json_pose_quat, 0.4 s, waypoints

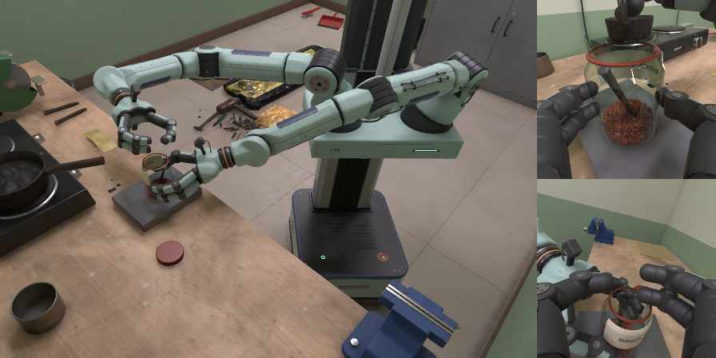R 393 -704 188, 80 58 -16, 60 -78 17, 28, tips 0 -26 159, 15 24 160, -15 24 160. L 409 -712 80, 17 -95 -26, -98 -18 0, 73, tips 0 49 176, 15 -46 178, -15 -47 178. Camera 1214 -473 835, -73 5 -68, 4 100 4
{"right": {"position": [0.393, -0.704, 0.188], "rotation": [0.147, -0.702, -0.297, -0.631], "gripper": 0.028, "thumb": [0.000, -0.026, 0.159], "index": [0.015, 0.024, 0.160], "middle": [-0.015, 0.024, 0.160]}, "left": {"position": [0.409, -0.712, 0.080], "rotation": [0.391, 0.608, -0.509, 0.468], "gripper": 0.073, "thumb": [0.000, 0.049, 0.176], "index": [0.015, -0.046, 0.178], "middle": [-0.015, -0.047, 0.178]}}

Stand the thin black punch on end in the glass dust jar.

{"right": {"position": [0.360, -0.728, 0.234], "rotation": [0.134, -0.747, -0.313, -0.570], "gripper": 0.058, "thumb": [0.000, -0.042, 0.167], "index": [0.015, 0.040, 0.169], "middle": [-0.015, 0.041, 0.169]}, "left": {"position": [0.409, -0.711, 0.080], "rotation": [0.390, 0.608, -0.510, 0.468], "gripper": 0.078, "thumb": [0.000, 0.052, 0.176], "index": [0.015, -0.049, 0.178], "middle": [-0.015, -0.050, 0.178]}}
